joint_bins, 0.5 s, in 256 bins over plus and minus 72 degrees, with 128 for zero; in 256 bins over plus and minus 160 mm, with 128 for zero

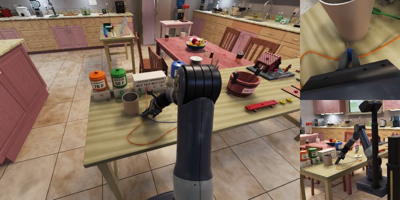R joints 13 39 88 50 56 -109, 566 31 16, 27 59 -76, 91 -41 1, 13. Torso joints 393. Base. Head -14 40. Camera 23 132 588, 75 -19 -64, -24 -97 0

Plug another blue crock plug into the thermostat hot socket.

131 124 128 125 132 132 22 128 128 128 128 128 128
